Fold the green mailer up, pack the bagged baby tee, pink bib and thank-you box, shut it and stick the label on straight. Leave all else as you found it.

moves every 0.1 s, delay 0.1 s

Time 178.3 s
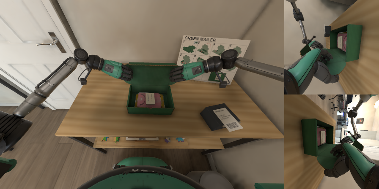C551 R555593358468571563411500455056t515511625i521582626m504580626r488581622l472584609e622539267 L478591360536571561414500551057t515490625i521418626m504419625r488417622l472415609e401571275 E501545

R496499495500507500500t500500499i500500499m500499500r500495500l500495500 L504499495500492500500t500498500i500501500m500499500r500506500l500506500
R496500495500507500500t500509499i500499499m500498499r500495500l500495500 L504500495500492500500t500489500i500504500m500499500
R496500495500508500500t500516499i500496499m500497499 L504500495500492500500t500483499i500506499m500501499
R495499495500508500500t500516499i500494500m500497499 L505499495500492500500t500483499i500506499m500503500
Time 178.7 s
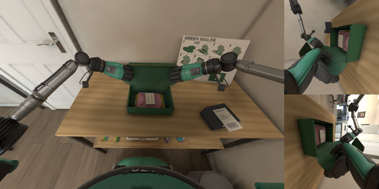C551 R554593357476571566406500465055t515508624i521579625m504578625r488577622l473578609e624538264 L479591359529571564409500541055t515491624i521422626m504420625r488422622l472422609e399571272 E501545

R494499495500508500500 L506500494500492500500t500483498i500505499m500504499r500503500l500501500
R492500495500508500500 L508500494500492500500m500503500r500503500l500502500
R492500496500509500500t500515499i500495500m500495500r500498500l500497500 L508499495501492500500t500486499i500505500m500505500r500504500l500504500
R493500496500509500500t500513499i500494499m500494500r500494500l500494500 L507499496501491500500t500489499i500505500m500505500r500506500l500506500
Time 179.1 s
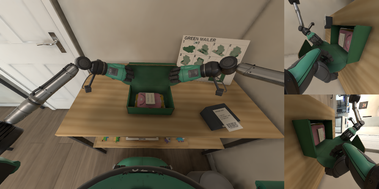C551 R552592355484571569403500477042t516518624i521573625m504575624r488575622l473577609e625537262 L481591357521571567404500529036t516478623i521428624m504425624r488426622l472424609e397572270 E501545

R493500496500509499500t500511499i500494499m500493500r500493500l500493500e501491499 L506500496500490500500t500491499i500506500m500506500r500506500l500506500
R493500496500509499500t500506499m500495500r500493500l500493500e500490500 L506500496500490500500t500492498i500506499m500506499r500506500l500506500e498500499
R493500497500509500500t500507499i500497500m500496500 L506500496500492500500t500493498i500505499m500505499r500505500l500505500
R494499497500507500500t500507499i500497500r500497499 L506499496500493500500t501492499i500504500m500504500r500505500l500505500
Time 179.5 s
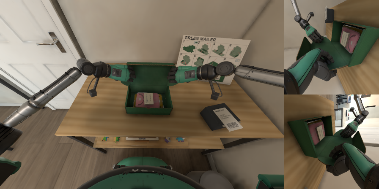C551 R550592353494571570400500491026t516526623i521567624m504567624r488568622l473569609e626533261 L482591355511571570401500516022t516471623i521436624m504432624r488433622l472431609e396571270 E501545

R494500497500506500500t500509499i500495500m500496500r500497499l500497500 L507500496500494500500i500503500
R494500497500505500500t500508498i500495499m500496499l500496500 L507500496500495500500t501491498m500503500r500503500l500503500
R494500497500505499500t500507498i500495499m500495499r500499500l500495500 L507500496500496500500t501490498i500503499m500504500r500503500l500503500
R494499498500504499500t500507499m500496500l500496500 L507500497500496500500i500503500r500503500l500503500
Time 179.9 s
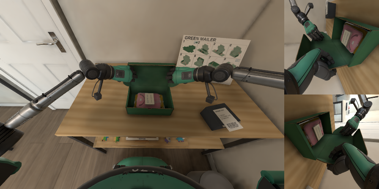C551 R547592352499571571400500499015t516532622i521561624m504563624r488564621l473564609e625532262 L484591354505571571400500507016t516469623i521439624m504436624r488438622l473436609e398573270 E501545

R494499498500501498500i500498500 L506500497500499502500t501491498i500503500l500503500
R495500498500498496500t500508498i500498500m500498500l500498500 L506500497500502503500t500491498i500503500m500502500r500503500l500503500
R495500498500496495500t500509498i500497500m500497500l500497500 L505500498500504504500t501491498i500503500m500503500r500503500l500503500
R494500498500497496500t500509498i500497500r500499500l500497500 L505500498500503504500r500503500
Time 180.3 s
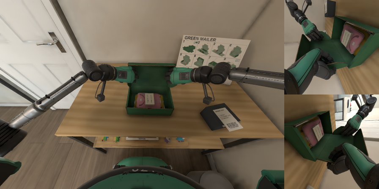C551 R546592351503571571400504500011t516533623i521558623m504559624r488564621l473560609e624531264 L486591353502570571400497507008t515465623i521443624m504440624r488441622l473440609e399573271 E501545

R493501500500505499500t500509498i500497500m500497500l500497500 L507500499500495501500t501491497i500503499m500503499r500503500l500503500
R492501502500514502500t500508498l500498500 L509500501500487498500i500503499m500503499
R491501503501518504500t500508498i500498500m500497500l500498500 L510500502500483496500m500502500r500502500
R491500504501517505500i500498500l500498500 L510500502500483495500
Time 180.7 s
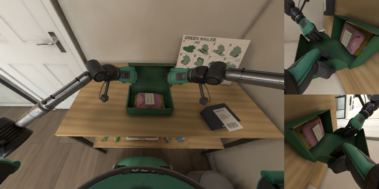C551 R543593352511571570401504511003t516537622i521554623m504556624r488563621l473557609e623533266 L489591354494570571400496496003t516462622i521446623m504443623r488445622l473443609e403577273 E501545

R494500503501511504500t501507498i500497500m500498500l500498500 L507501501500489497500t501492498m500501500l499501500
Rt501508498m500498499l500497500 Lt501491498i500502500r500501500
Ri500496499 L501500499500499500500i500503500m500501500
Rt501509498m500498500l500498500 Lt502490497i499504499m500502500r500502500l499501500
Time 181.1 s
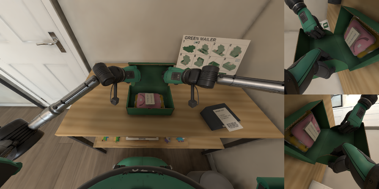C551 R542592352517571569403500524000t515539622i521553624m504553624r488563621l473554609e622536268 L490591354487571570402500483002t515462623i521446624m504444624r488446622l473444609e406579273 E501545

L501501500i499505498l500502500
Ri499496499m500498500l500499500 Lt502490497m500502500r500502500l500502500
Rm500497499l500498500
R502500499500499499500t501504498i500498499m500499499l500499500 L499500499500502500500t501495499i500502500
R505499498500496499500t500500499i501500500m500501500l500501500 L496499497500504500500t500500499i500499500m500499500r500499500l500499500
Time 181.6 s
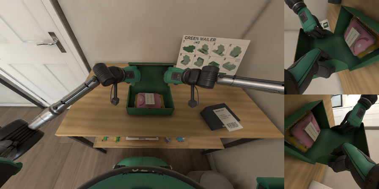C551 R542592352517571569403500524000t515539623i521553625m504552624r488563621l473552609e623536267 L490591354488571570402500482000t515462623i520446624m504447624r488449622l473446609e406579273 E501545

R508498496500494500500t500499500i501501500r500501500l500503500 L493499496500506500500t500501500i500499500m500498500r500498500l500498500
R508497495500494500500t500499500i500503500m500502500r500502500l500503500 L492498496500506500500t500501500i500498500m500497500r500497500l500497500
R508497495500494500500t500499500i500503500m500503500r500503500l500503500 L492497496500506500500t500501500i500497500m500496500r500496500l500496500
R508497495500494500500t500498500i500504500m500504500r500504500l500504500 L491497496500506500500t500502499i500496500m500496500r500496500l500496500
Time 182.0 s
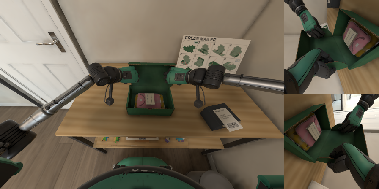C551 R544592350511570570401500516005t515535624i521555624m504554624r488565621l473554609e625534263 L488590352493570571400500490006t515465624i520445624m504444624r488446622l473444609e401576270 E501545

R508497496500494500500t500491500i500510500m500512500r500509500l500511500e504492491 L491497496500506500500t500510500i500489501m500489501r500487500l499488500
R508498496499495500500t500487500i500512501m500513501r500509500l500514500 L491497496500506500500t501512500i500489501m500489501l500491500
R510497493499495500500t501487500r500505500l499510500 L490496493500505500500t501511501r500491500l500491500
R512495488500495499500t500498501i500502501m500502501r500497500 L489495489499505500500t500501501i501498501m500498501r500497500l500496500
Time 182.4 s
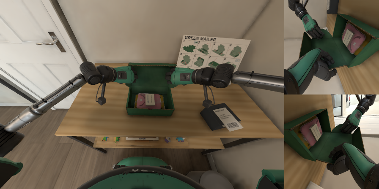C551 R548590348505571570400500508028t515524624i521566625m504567625r488574621l473567610e627531258 L484589350500570571400500499028t515476624i520434625m504433625r488434622l473433609e395572267 E501545

R516493477500497500500t500497500i500505500m500505500r500502500l500507500 L484493478t500503500i501494500m500495500r500494500l500493500
R521490465498499501500t500494500i500509500m500509500r500507500l500511500 L476489467498500499500t500506500i500491500m500491500r500490500l500490500
R523490469495502504500t500495500r500507500 L475490471495498496500t500506500
R521493485491504507500r500502500 L478493486490497494500
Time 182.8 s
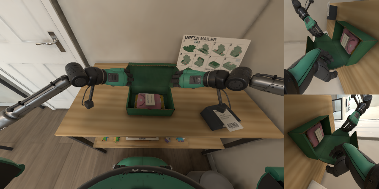C551 R555587337502572569400498504042t515518624i521574625m504575625r488578621l472578610e631535241 L476585339503572570400502502041t515482624i521425625m504425625r488425622l473423609e385563257 E501545

R520496499487505509500 L480496500487495492500
R521497505485505510500 L480497507485494490500i500499500
R519497506484506511500 L481498508484494489500
R517495506484507512500r500499500l500499500 L483496507483494489500
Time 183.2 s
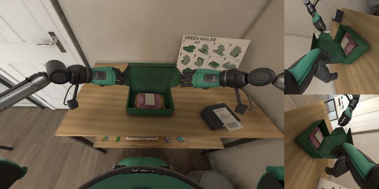C551 R563585335495583555402486513045t515517624i521577625m504577625r488578621l472580609e631535238 L468584338509583555401514494045t515483624i521423625m504423625r488422622l473420609e381558253 E501545

R514495508484506513500t500494500i500506500m500505500r500505500l500505500 L486496508483493489500t500506500i500494500m500494500r500494500l500495500
R511496510484506513500t500489500i500511500m500511500r500511500l500511499 L489496510483493489500t500511500i500489500m500489500r500489500l500491500
R508497511485506512500t500488500i500512500m500512500r500512500l500511499 L493497512484494489500t500512500i500489500m500489500r500489500l500492500
R505498511487506510500r500507500 L496498511486495490500
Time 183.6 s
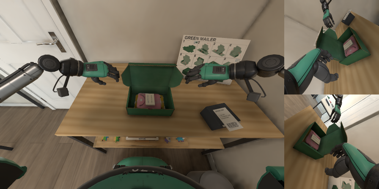C551 R569584339483592535408472527061t515509624i522585626m504585626r488586621l472589609e631534243 L462583342519592534406527479062t515491624i521415625m504415625r488414622l472412609e383560257 E501545

R502498510488505509500 L497498510487495491500l500496499
R501498510487505510500 L498498511487495492500l500497499
R501497511487505510500e496494519 L500498512487495491500
R500498513487506510500e495493519 L501498513486494491500
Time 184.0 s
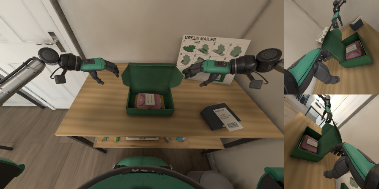C551 R569583342471594519415465540072t515503624i522590625m504590625r488590621l473591609e629532250 L462582346530594516412534466071t515497624i521410625m504410625r488410622l473408608e387563261 E501545

R499498514486506511500e494496519 L501498513486494490500
R499499513486506511500e494502519 L502498513485494490500
R499498513486505511500e494507516 L502499513485494490500
R498498513486505511500e494510516 L502498513486494490500
